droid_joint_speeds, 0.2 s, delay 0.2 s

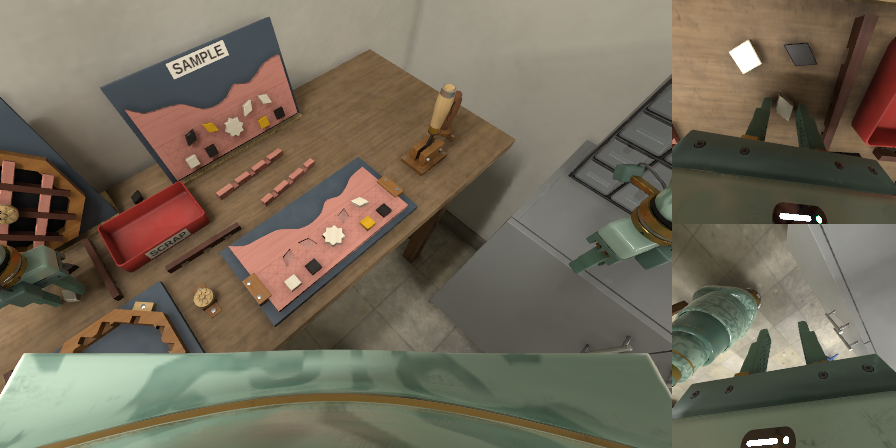R joints 86 90 -108 121 100 -82 39, 302 -431 113, -1 0 -100, 30 -95 -1, 38. L joints 66 90 -106 103 92 -56 66, 274 517 21, 1 0 -100, 55 -84 0, 33. Torso joints 426. Base. Head 0 60. Camera 105 0 586, 50 0 -87, 0 -100 0

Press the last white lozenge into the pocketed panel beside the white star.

[0.00, 0.00, 0.00, 0.00, 0.00, 0.00, 0.00, 0.65, 0.00, -0.01, 0.00, -0.01, 0.00, 0.00, 0.00, 1.00, 0.000, 0.000, 0.000, 0.00, 0.00, 0.00]
